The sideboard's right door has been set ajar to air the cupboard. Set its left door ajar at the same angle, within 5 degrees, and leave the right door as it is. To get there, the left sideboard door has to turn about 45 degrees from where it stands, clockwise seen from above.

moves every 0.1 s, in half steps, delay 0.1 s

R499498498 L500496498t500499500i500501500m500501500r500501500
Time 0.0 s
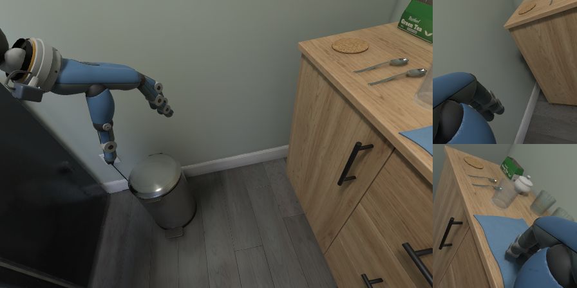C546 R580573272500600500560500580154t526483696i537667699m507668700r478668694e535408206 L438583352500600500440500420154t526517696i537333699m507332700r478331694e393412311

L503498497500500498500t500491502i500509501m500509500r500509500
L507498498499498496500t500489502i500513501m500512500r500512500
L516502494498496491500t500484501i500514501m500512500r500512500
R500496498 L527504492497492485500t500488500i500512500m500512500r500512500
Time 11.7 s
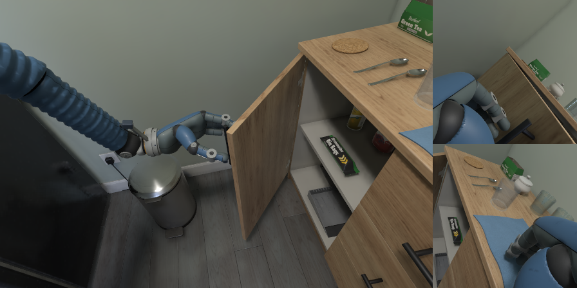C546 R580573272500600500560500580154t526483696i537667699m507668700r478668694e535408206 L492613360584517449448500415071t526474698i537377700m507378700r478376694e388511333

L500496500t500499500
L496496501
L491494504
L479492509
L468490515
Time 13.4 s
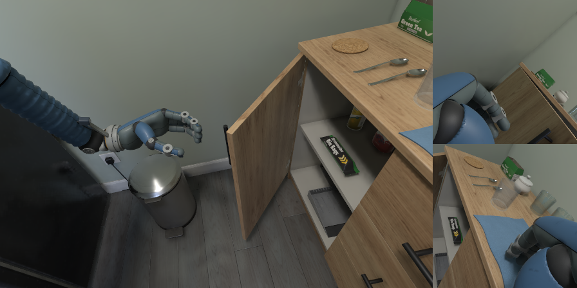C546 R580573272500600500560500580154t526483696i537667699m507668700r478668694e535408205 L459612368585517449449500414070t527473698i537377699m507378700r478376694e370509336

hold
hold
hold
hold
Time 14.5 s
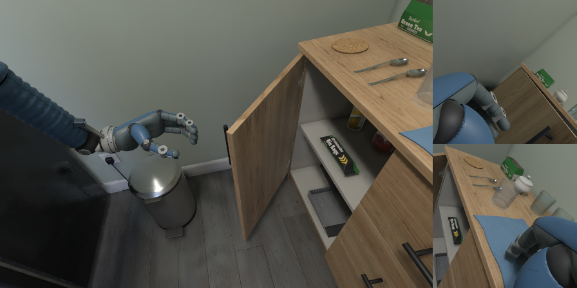C546 R580573272500600500560500580154t526483696i537667699m507668700r478668694e535408206 L456613368584517449448500415070t527473698i537377699m507378700r478376694e368510336

hold
hold
hold
hold
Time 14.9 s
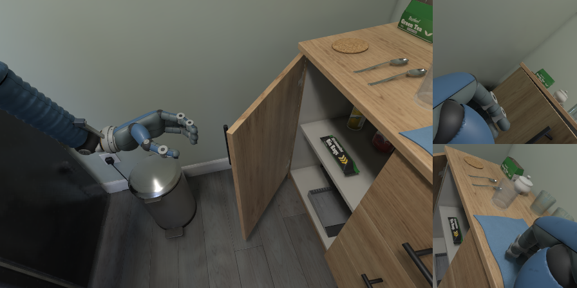C546 R580573272500600500560500580154t526483696i537667699m507668700r478668694e535408206 L456613368584517449448500415070t527473698i537377699m507378700r478376694e368509336

hold
hold
hold
hold
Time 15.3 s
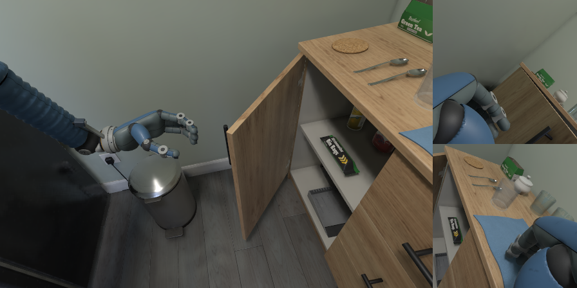C546 R580573272500600500560500580154t526483696i537667699m507668700r478668694e535408206 L456613368584517449448500415070t527473698i537377699m507378700r478376694e368509336

done
